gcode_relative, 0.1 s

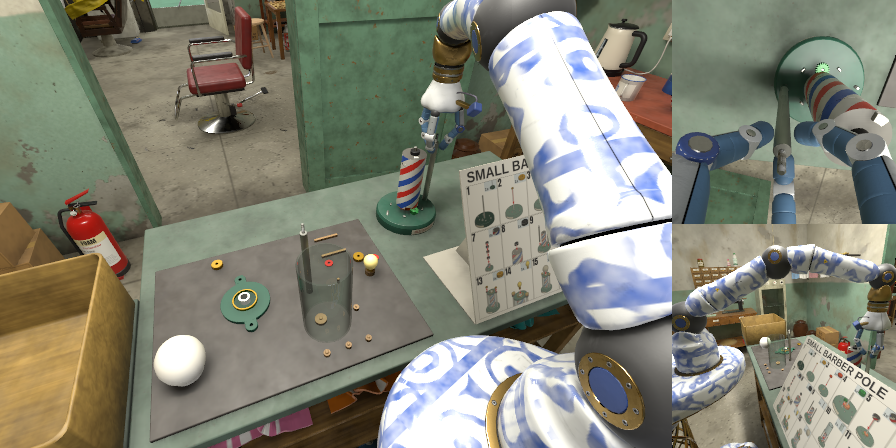R 559 -363 197, -1 -1 -100, 62 78 -1, 20, tips 0 -18 147, 15 9 146, -16 9 146. Base. Camera 113 249 589, 61 -44 -66, -59 -80 -1

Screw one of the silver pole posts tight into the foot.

G91 G1 X0.0 Y0.0 Z0.0 A0.1 B0.3 C12.4 S19.4
